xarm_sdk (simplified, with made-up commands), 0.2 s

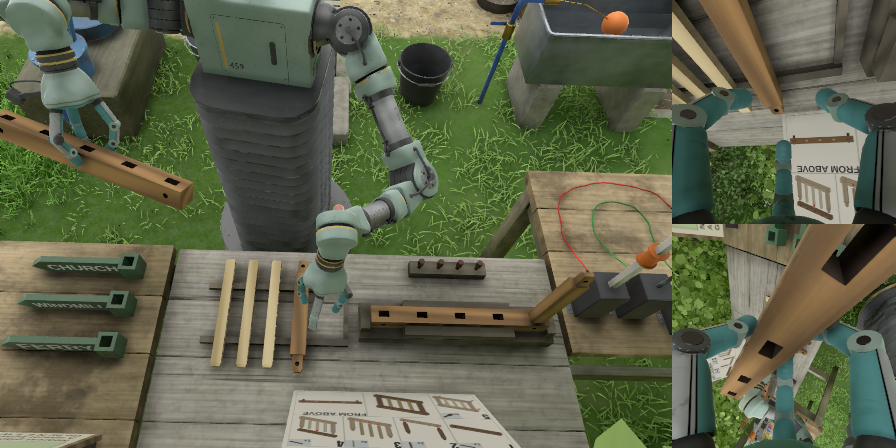R 462 -209 1170, 46 20 -87, -89 19 -42, 44, tips 0 -36 147, 23 14 145, -22 14 145. L 580 247 859, 38 -9 -92, -39 89 -24, 68, tips 0 42 146, 36 -21 146, -36 -21 147. Base. Camera 930 322 1849, -51 -7 -86, -18 98 3
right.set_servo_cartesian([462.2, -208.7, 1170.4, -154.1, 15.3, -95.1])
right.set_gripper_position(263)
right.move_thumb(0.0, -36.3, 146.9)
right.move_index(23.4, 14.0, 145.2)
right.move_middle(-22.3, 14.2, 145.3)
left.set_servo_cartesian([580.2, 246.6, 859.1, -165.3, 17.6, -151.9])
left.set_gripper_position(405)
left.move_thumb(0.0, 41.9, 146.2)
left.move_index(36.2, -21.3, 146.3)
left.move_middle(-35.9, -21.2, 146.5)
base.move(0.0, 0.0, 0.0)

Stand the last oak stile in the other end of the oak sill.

right.set_servo_cartesian([461.8, -209.4, 1171.3, -153.9, 15.3, -95.0])
right.set_gripper_position(173)
right.move_thumb(0.0, -18.7, 141.3)
right.move_index(21.1, 2.5, 142.2)
right.move_middle(-21.2, 2.2, 142.4)
left.set_servo_cartesian([590.8, 198.5, 834.0, -178.3, 19.9, -168.4])
left.move_thumb(0.0, 42.5, 146.3)
left.move_index(35.6, -21.4, 146.3)
left.move_middle(-36.0, -21.1, 146.4)
base.move(-0.1, 0.2, 0.0)
